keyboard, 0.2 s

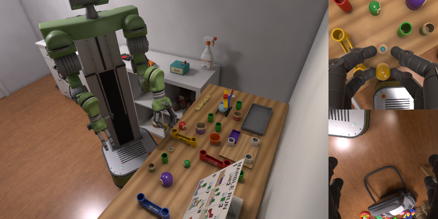R -391 794 734, 2 100 0, 59 -1 -81, 126, tips 18 -74 147, 18 74 147, -18 74 147, -18 -74 147. L -42 697 709, 16 92 -37, -91 -1 -42, 19, tips 18 18 147, 18 -17 146, -18 -18 147, -18 18 147. Base. Camera 858, -5 64 77, 100 8 0

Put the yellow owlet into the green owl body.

L> a1 x1 B 16 -6 -5.2
